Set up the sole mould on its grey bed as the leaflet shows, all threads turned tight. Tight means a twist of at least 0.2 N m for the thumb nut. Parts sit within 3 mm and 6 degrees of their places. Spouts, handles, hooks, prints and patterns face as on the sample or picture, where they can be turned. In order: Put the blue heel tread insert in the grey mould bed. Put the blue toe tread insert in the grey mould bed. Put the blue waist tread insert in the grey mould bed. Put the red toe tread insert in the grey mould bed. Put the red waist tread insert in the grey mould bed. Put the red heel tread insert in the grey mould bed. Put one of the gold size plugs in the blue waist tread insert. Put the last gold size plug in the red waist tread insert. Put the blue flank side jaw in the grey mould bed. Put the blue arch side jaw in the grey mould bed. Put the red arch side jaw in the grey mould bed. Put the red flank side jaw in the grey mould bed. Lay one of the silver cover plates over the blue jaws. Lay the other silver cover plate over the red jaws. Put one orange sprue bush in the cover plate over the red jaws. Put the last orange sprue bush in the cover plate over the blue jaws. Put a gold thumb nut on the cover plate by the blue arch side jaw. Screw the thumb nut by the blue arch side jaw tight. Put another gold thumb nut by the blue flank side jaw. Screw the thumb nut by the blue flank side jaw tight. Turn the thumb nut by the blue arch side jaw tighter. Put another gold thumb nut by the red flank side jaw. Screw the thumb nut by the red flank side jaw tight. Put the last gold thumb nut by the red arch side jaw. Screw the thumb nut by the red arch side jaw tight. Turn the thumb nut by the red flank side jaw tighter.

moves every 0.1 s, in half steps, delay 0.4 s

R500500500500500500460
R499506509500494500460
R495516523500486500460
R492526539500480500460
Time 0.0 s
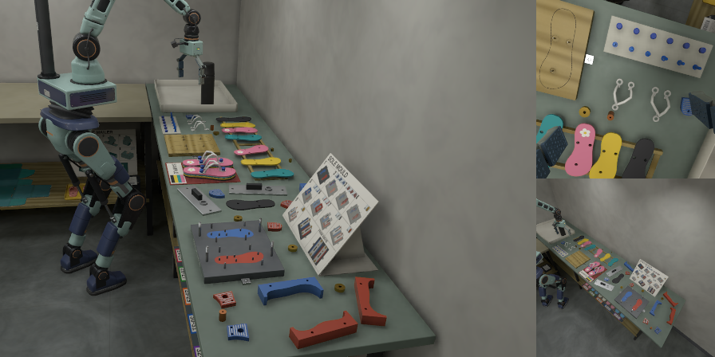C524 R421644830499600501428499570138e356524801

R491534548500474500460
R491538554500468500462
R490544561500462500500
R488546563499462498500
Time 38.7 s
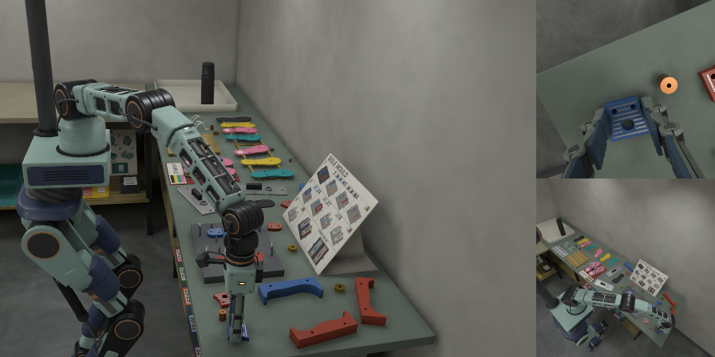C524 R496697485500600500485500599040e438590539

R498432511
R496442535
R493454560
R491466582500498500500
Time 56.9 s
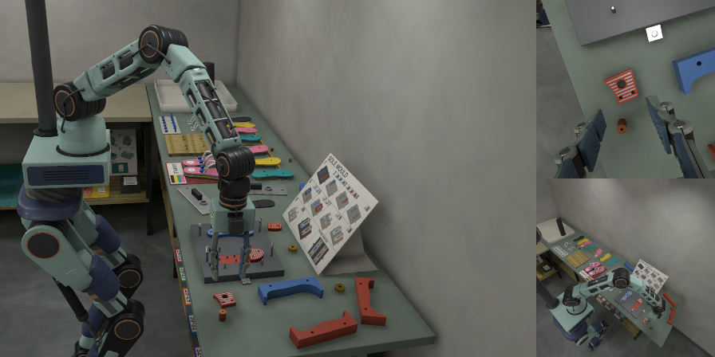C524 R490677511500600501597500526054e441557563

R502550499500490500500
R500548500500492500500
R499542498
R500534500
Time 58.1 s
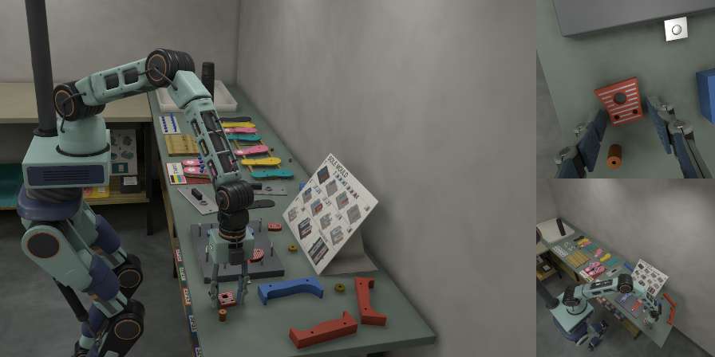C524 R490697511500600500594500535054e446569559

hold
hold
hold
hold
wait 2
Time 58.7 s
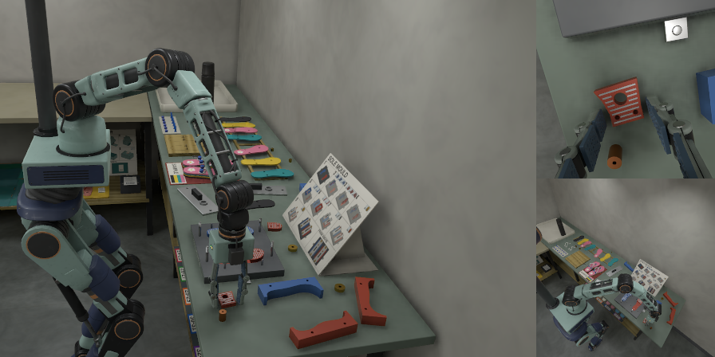C524 R490697511500600500594500535050e446569559

hold
R500476500
R500450500
R501428502500502500500
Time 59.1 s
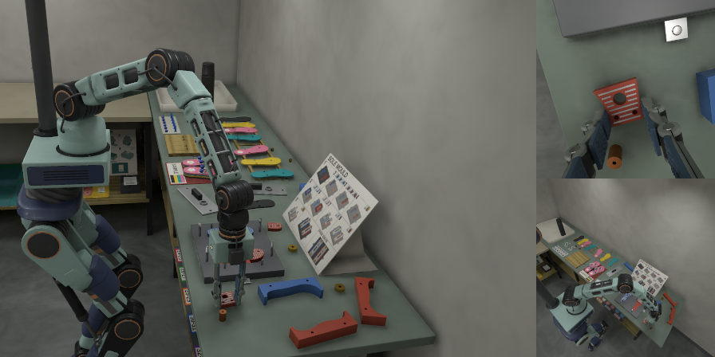C524 R490697511500600500594500535038e446569559

R501422508500508500500
R501428521500524500500
R501442532500538500500
R501468540500546500500
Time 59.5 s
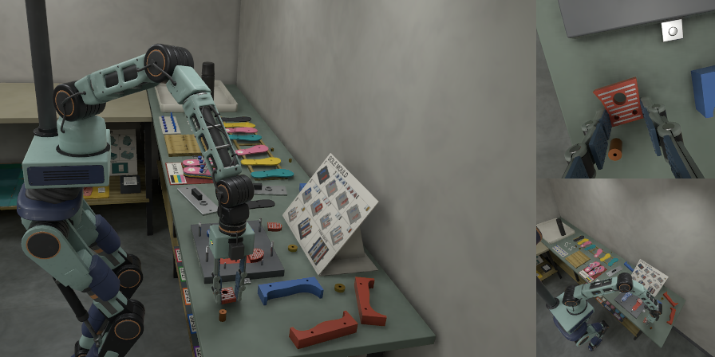C524 R490692511500600500594500535038e445566560

R503488544500550500500
R503498545500552500500
R502498548500554500500
R501498551500558500500
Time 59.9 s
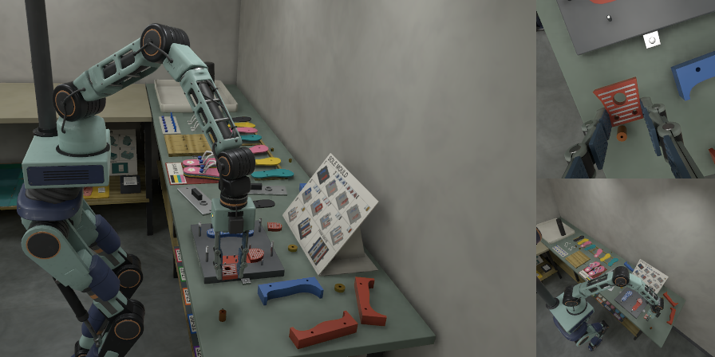C524 R490677515500600500598500519038e442555567

R501498551500558500500
R503500550500558500500
R503500550500558500500
R501500551500558500500
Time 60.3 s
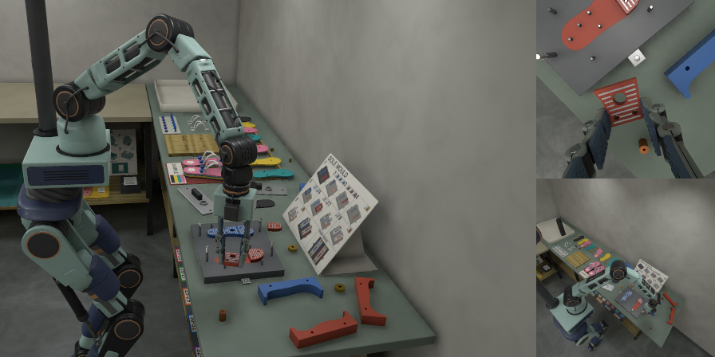C524 R491675525500600500598500480038e443552576

R501498551500558500500
R502498548500556500500
R502498548500554500500
R503498544500548500500
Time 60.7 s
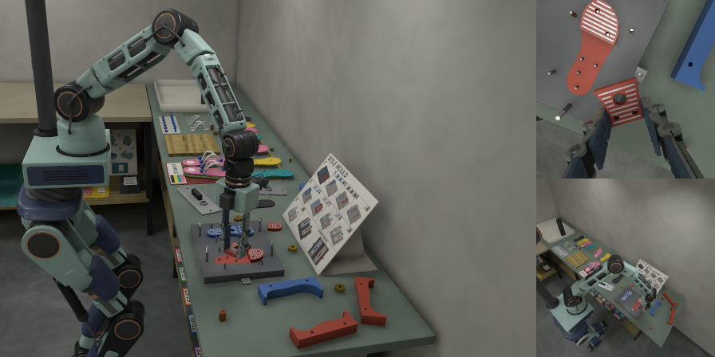C524 R491675536500600500580500440038e445550586

R503502537500544500500
R501514527500532500500
R500528519502522499500
R499542509
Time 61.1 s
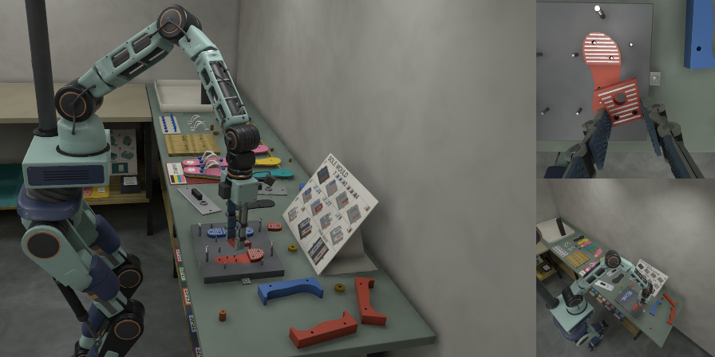C524 R491675547499600500548500412038e446549597

R501550502500504500500
R500542500
R500528500
R498514501
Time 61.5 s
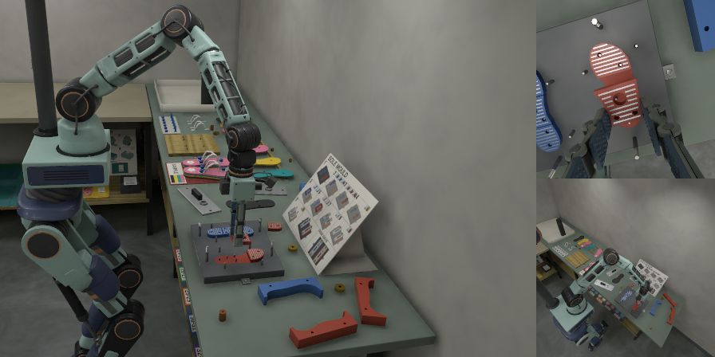C524 R492678553499600500524500403038e447551602

hold
hold
hold
hold
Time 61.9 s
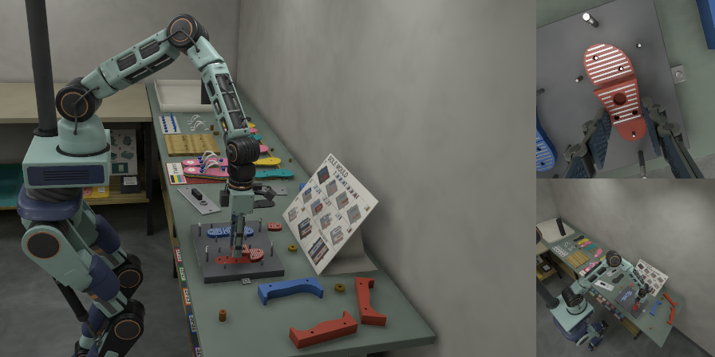C524 R492687553499600500522501402038e451556601

R502500499
R502504499502500499500
R502510499
R500512500
R500512500
R500510500
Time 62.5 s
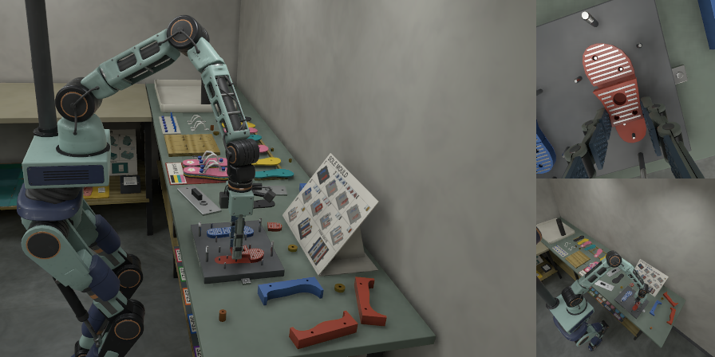C524 R492688553499600500522501402038e451556601

R501510502
R501510502
R500510500
R500508500
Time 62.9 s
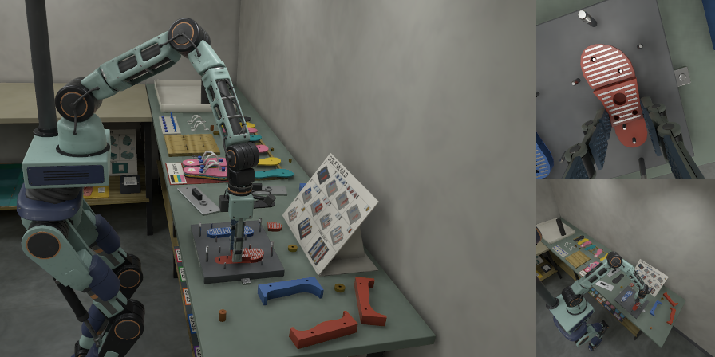C524 R492690553499600501522501402038e452558599

R500500500
hold
hold
hold
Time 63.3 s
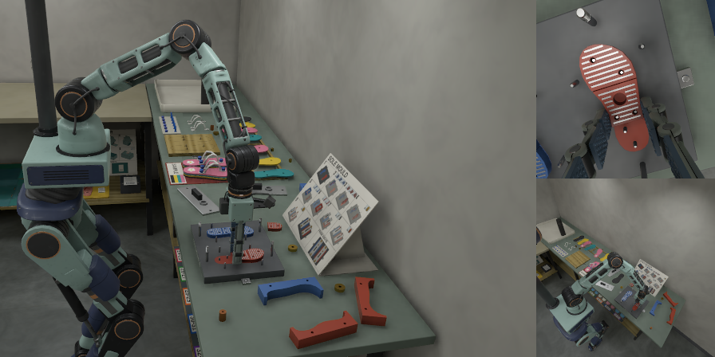C524 R492692554499600501522501402038e452559599

hold
hold
R500500500500500500510
hold
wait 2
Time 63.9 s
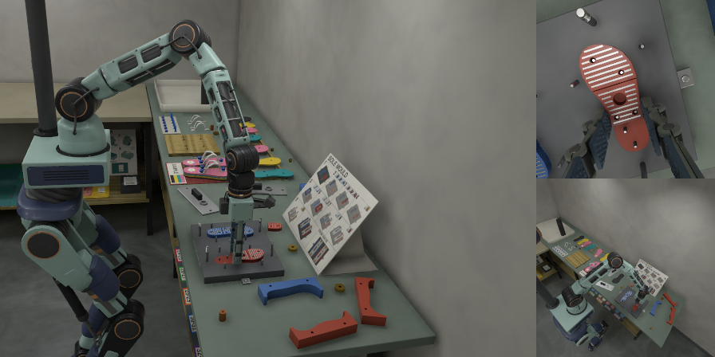C524 R492692554499600501522501402038e452559599

R500492500
R500472500
R501456502500496500507
R503460508499488503500
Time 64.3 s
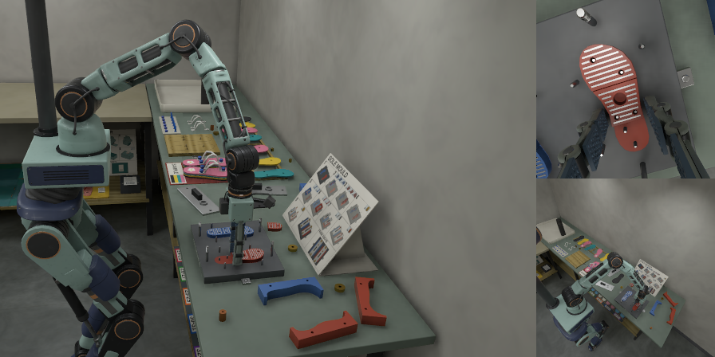C524 R492692554499600501522501402048e452559599

R507470514499478503500
R510482522499468503500
R511488526499460503500
R513490531499452504500
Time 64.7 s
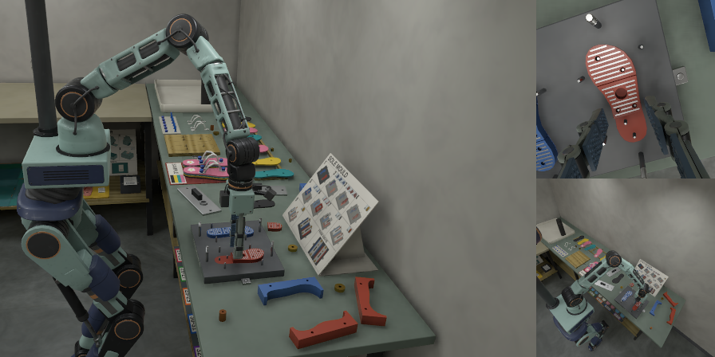C524 R492685554500600501524501403051e450556600

R515490537498446505500
R516490539497444503500
R517488536497444503500
R517488536497444503500
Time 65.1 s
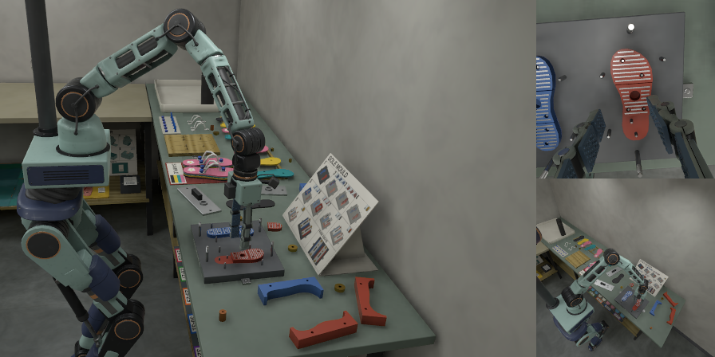C524 R494681559498600499548501412055e448553603

R515488537497444503500
R515488537496444501500
R518488538496444501500
R516490539494444502500
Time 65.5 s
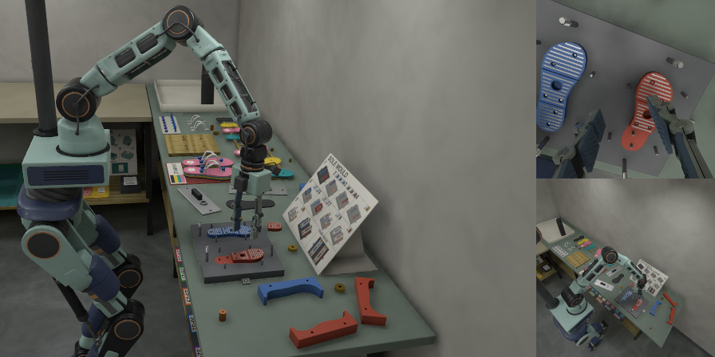C524 R498679567496600496581501441055e447551607

R515492537494444502500
R515494537496444501500
R518496538496444499500
R518500538496444499500
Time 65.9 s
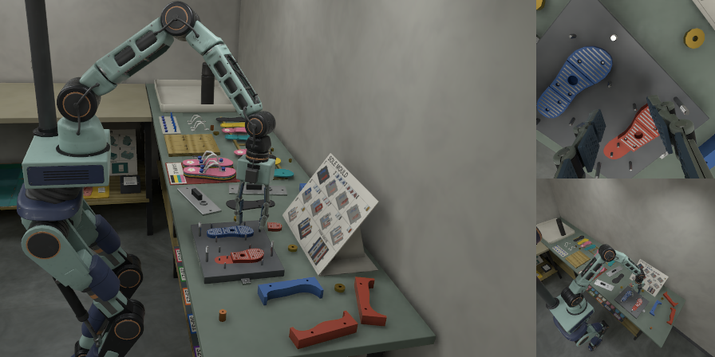C524 R501676575498600491598500480055e444548610

R515500537497444499500
R515500537497444497500
R516500539497442497500
R516500539497444497500
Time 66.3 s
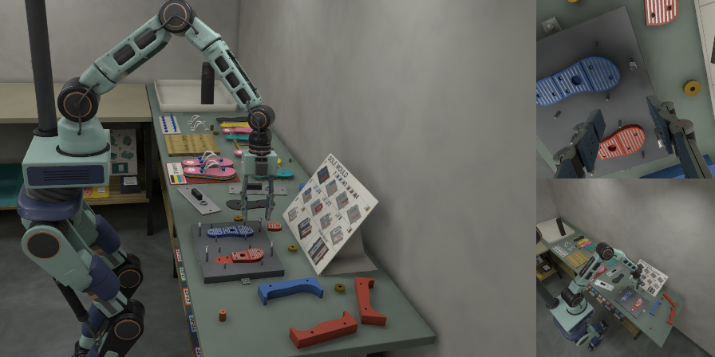C524 R505675583502599487597501523055e442546613

R517500536497446497500
R516500539497444497500
R516500539497444497500
R517500536499444496500
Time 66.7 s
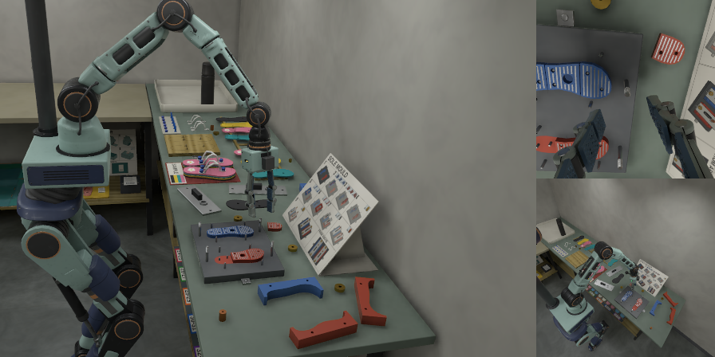C524 R508675592510599487579500562055e440544613

R516500535499446496500
R514506533499452498500
R511516532501456497500
R509534525501462497500
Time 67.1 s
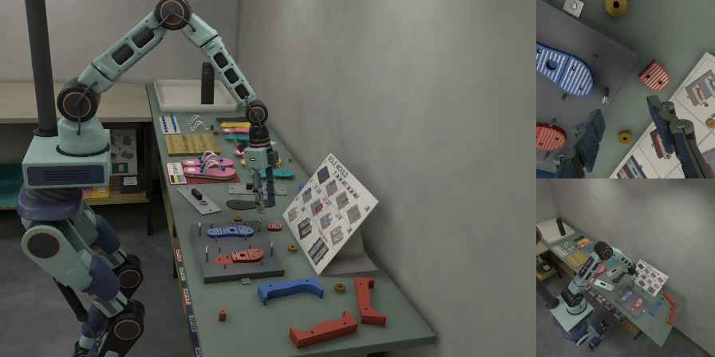C524 R512675600518598490546501589055e439543612

R507546519501470497500
R505546513501482497500
R505534507501492497500
R501516502
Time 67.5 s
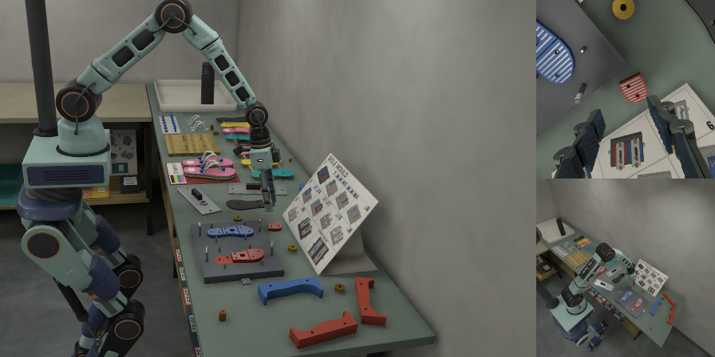C524 R515678607522597497512500599055e440543607

R500502500500500500500
hold
hold
R499516498
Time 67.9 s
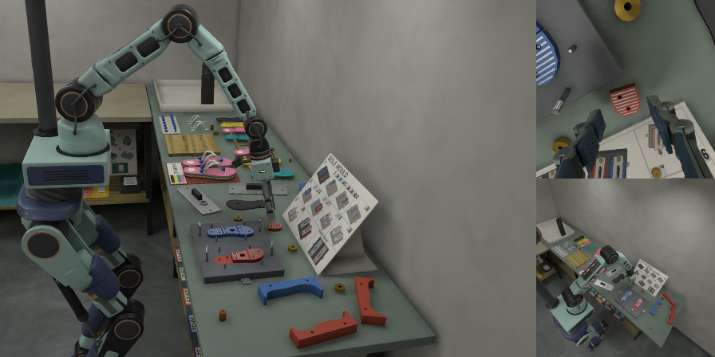C524 R516686609524597500499500600055e445549605

R499532498
R500540500
R503536501
R500530500
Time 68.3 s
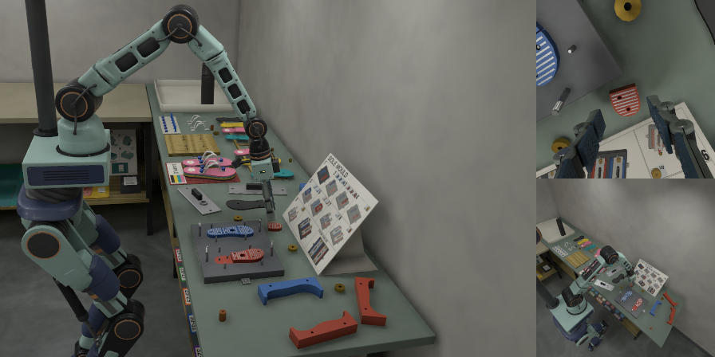C524 R516686609524597500500500600055e445549605

R498522501
R500510500
hold
hold
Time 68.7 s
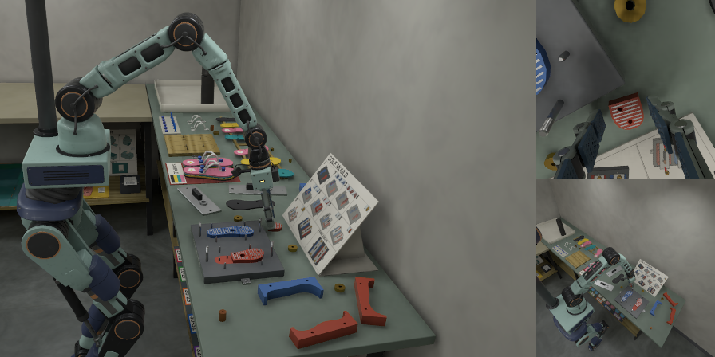C524 R516694609524597500500500600055e449554605

R500500500500500500474
hold
hold
hold
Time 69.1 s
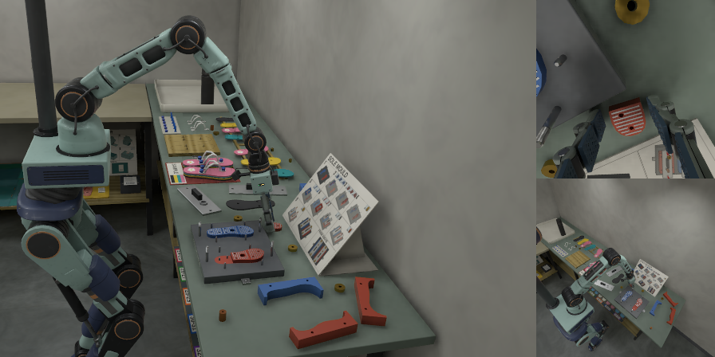C524 R516696609524597500500500600055e450556605

hold
hold
hold
hold
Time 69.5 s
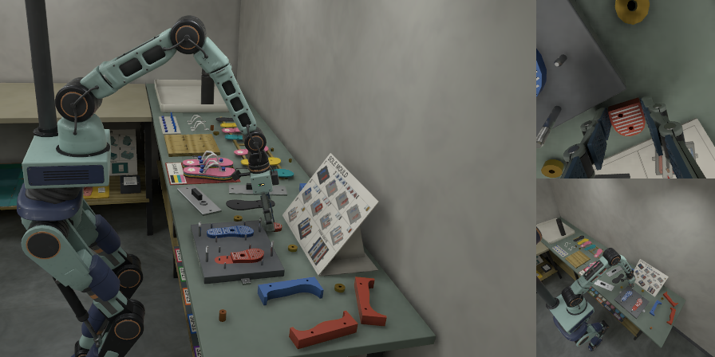C524 R516696609524597500500500600040e450556605

R498478501
R498454501
R500434500500502500500
R499434496500506500500
R497444491500514500500
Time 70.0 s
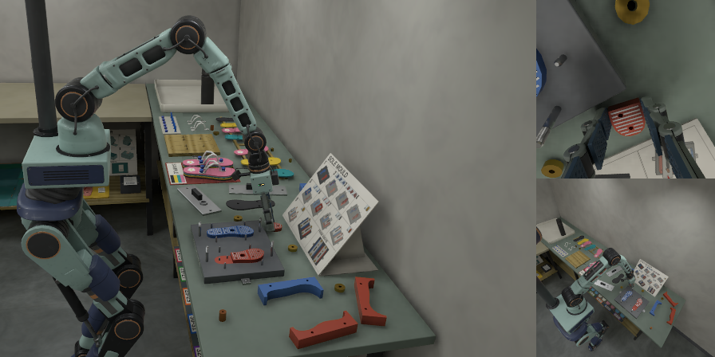C524 R516696609524597500500500600040e450556605

R494458483500524500500
R489464476500534500500
R487466469500544500500
R484478465500550500500
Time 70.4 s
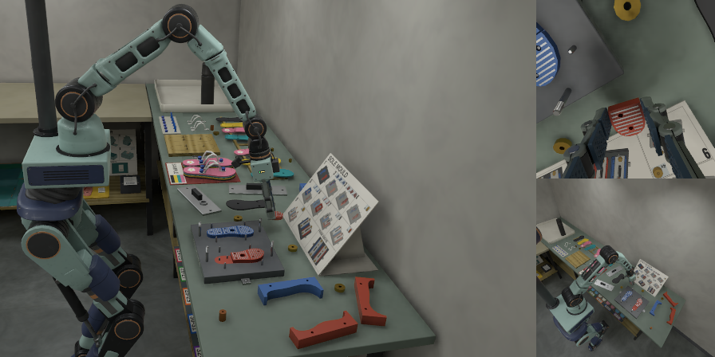C524 R515684609524597500502500600040e444548605

R482490462500556500500
R482498462498556501500
R482500462498556501500
R482500462500556500500
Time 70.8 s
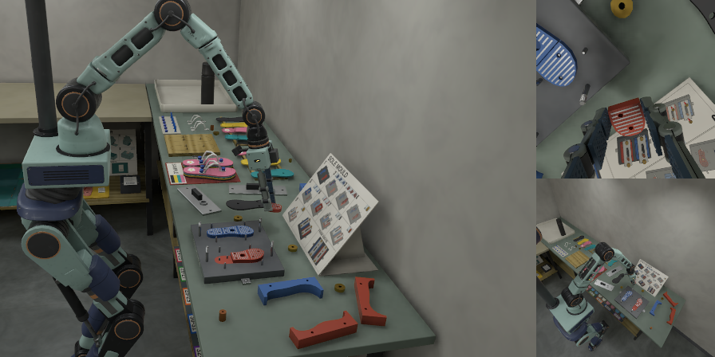C524 R513676604523597494526499597040e439542609

R482500460500558500500
R482500460498558501500
R482500462497556499500
R482502462499556498500e510512509
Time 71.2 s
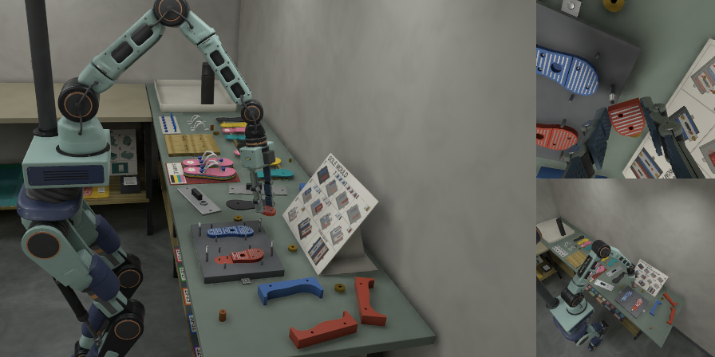C524 R509674596518597485563500577040e438542616

R480506460500556500500
R480506460500556500500
R480508462500556500500
R482508462499556498500
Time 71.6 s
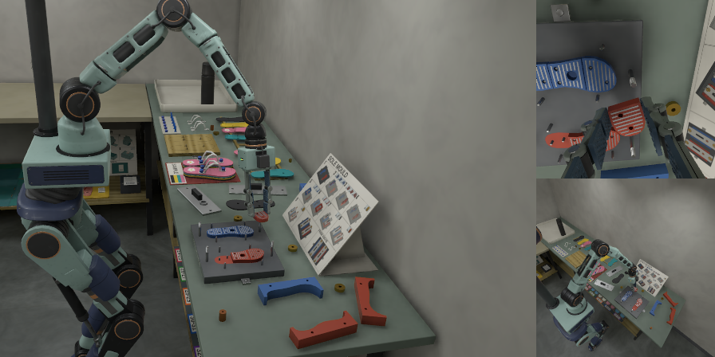C524 R505675587510597478590500543040e439545621

R482510462499554498500
R482508462500556500500
R480508462500556500500
R480508462498556501500
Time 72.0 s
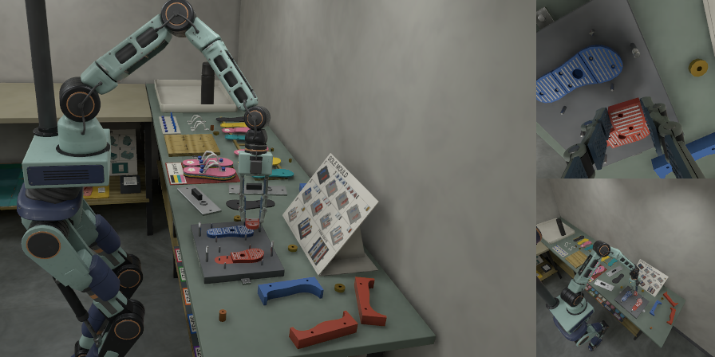C524 R501676579500597476600500501040e442548622

R480508462498556501500
R480510462499558498500
R482508462499556498500
R482506462500554500500
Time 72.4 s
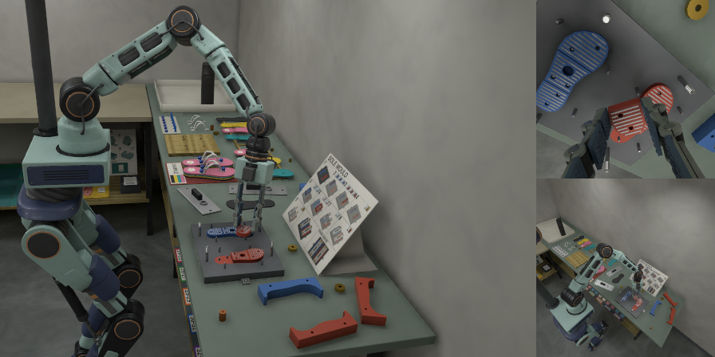C524 R497678571490597479591500459040e446554621

R481508464500554500500
R484508465499550498500
R486508471499542498500
R488514477500534500500
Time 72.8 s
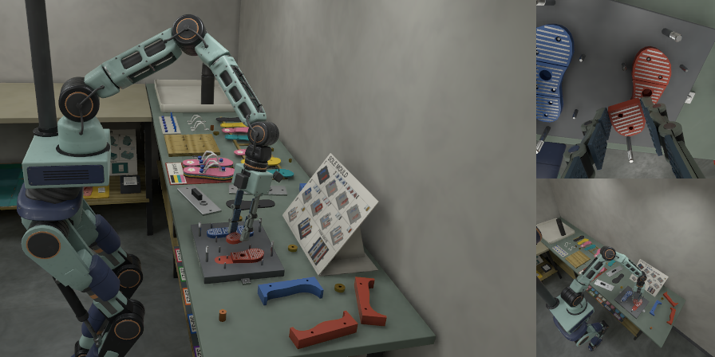C524 R493680562482597484565499424040e451559618

R492520484500524500500
R495524491500514500500
R497522499
R500514500
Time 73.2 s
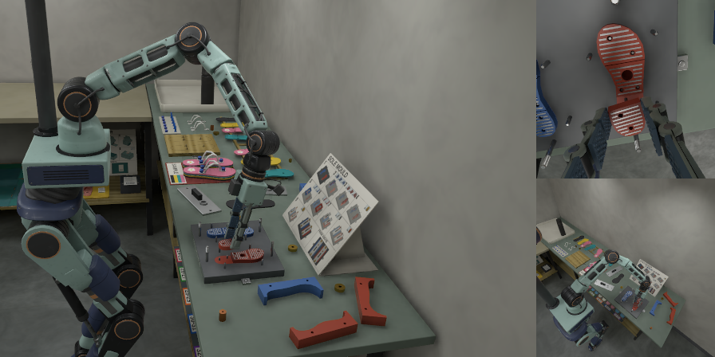C524 R489682555478597492533500406040e454563612

hold
hold
hold
R498500501
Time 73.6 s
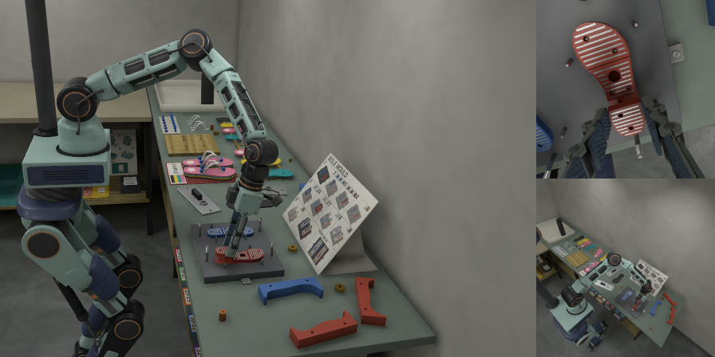C524 R488686553477597495521500402040e456567609

R497502499502500499500
R497504499
R497506499
R498508501
R501510502
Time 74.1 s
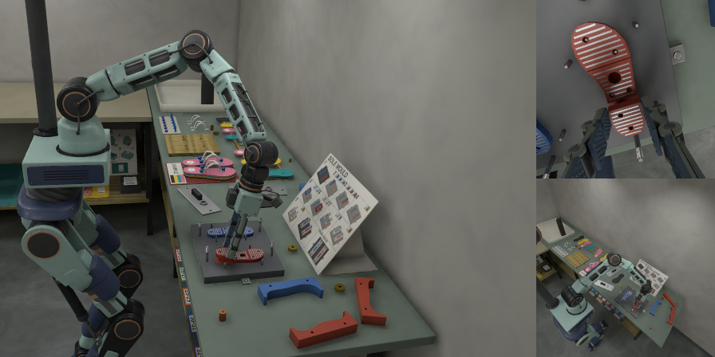C524 R488687553477597495521500402040e457567609

R501510502
R500508500
R500508500
R500508500
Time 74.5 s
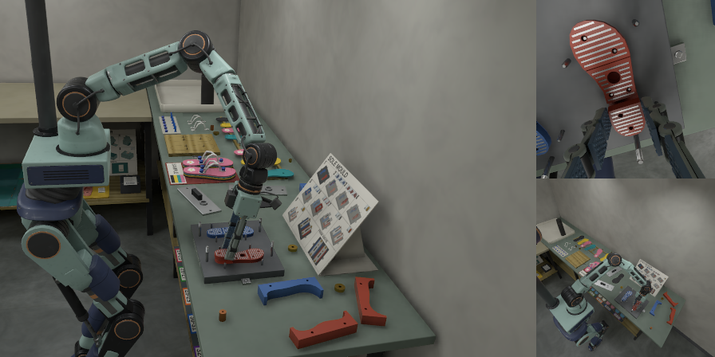C524 R487688553477597496521501402040e457568608

R500510500
R500508500
R500500500
hold
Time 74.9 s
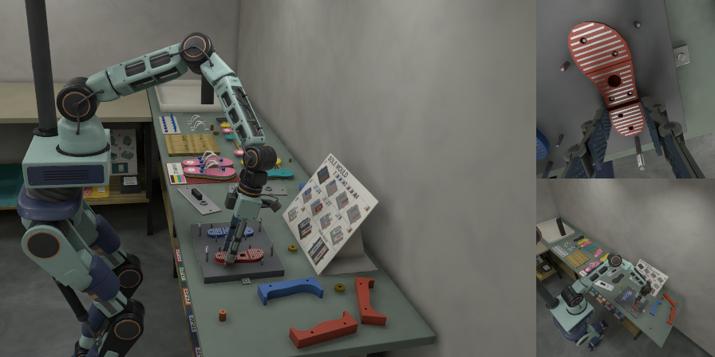C524 R488690553477597496521501402040e457569608

hold
hold
hold
hold
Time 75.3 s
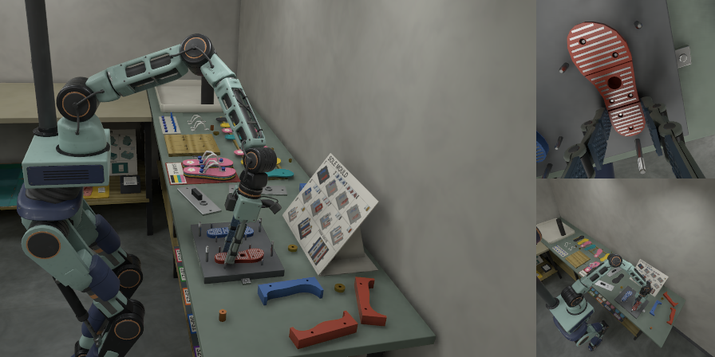C524 R488691553477597496521501402040e458569608

R500500500500500500510
R500500500500500500509
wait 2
R500498500
R500482500
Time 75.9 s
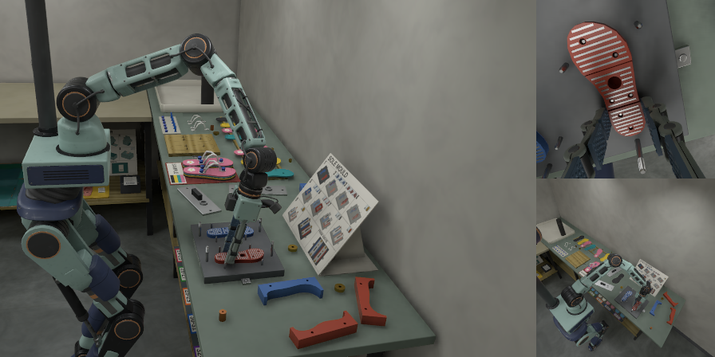C524 R488691553477597496521501402042e458569608

R500462500500500500478
R498452501500494500500
R500450500500488500500
R499454498501482502500
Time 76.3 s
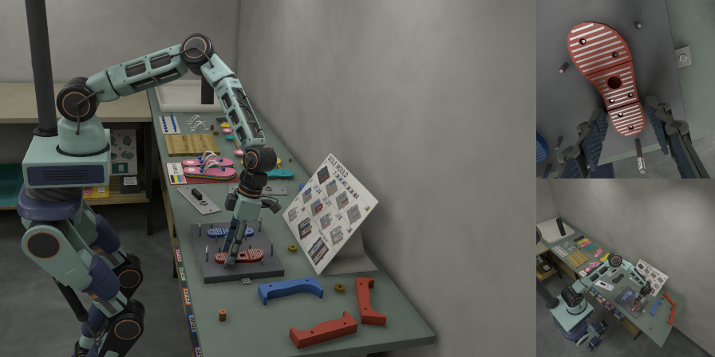C524 R488691553477597496521501402049e458569608

R500458500501478502500
R500464500501480502500
R500470500500484500500
R500484500500490500500
